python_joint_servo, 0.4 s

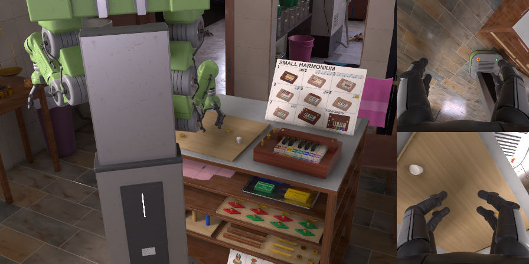R joints 26 -26 30 107 120 146 -5, 323 -319 863, -1 -1 -100, -17 99 -1, 56, tips 19 -36 146, 18 36 147, -18 36 147, -18 -36 147. L joints 25 -35 93 60 72 -161 136, 398 349 1011, 0 0 -100, 0 -100 0, 126, tips 18 74 147, 18 -74 147, -18 -74 147, -18 74 147. Torso joints 766. Base. Camera -1388 -15 1715, 88 -13 -45, -16 -99 -4
right.servo_j([0.453, -0.455, 0.532, 1.873, 2.103, 2.548, -0.082])
right.gripper.move(0.056)
right.move_thumb(0.019, -0.036, 0.146)
right.move_index(0.018, 0.036, 0.147)
right.move_middle(-0.018, 0.036, 0.147)
right.move_ring(-0.018, -0.036, 0.147)
left.servo_j([0.444, -0.614, 1.615, 1.048, 1.253, -2.818, 2.380])
left.gripper.move(0.126)
left.move_thumb(0.018, 0.074, 0.147)
left.move_index(0.018, -0.074, 0.147)
left.move_middle(-0.018, -0.074, 0.147)
left.move_ring(-0.018, 0.074, 0.147)
torso.move(0.766)
base.move(0.000, 0.000, 0.000)

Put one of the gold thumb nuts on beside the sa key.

right.servo_j([0.086, -0.370, 0.504, 1.769, 2.207, 2.439, -0.295])
right.gripper.move(0.057)
right.move_index(0.018, 0.037, 0.147)
left.servo_j([0.445, -0.613, 1.615, 1.048, 1.254, -2.817, 2.379])
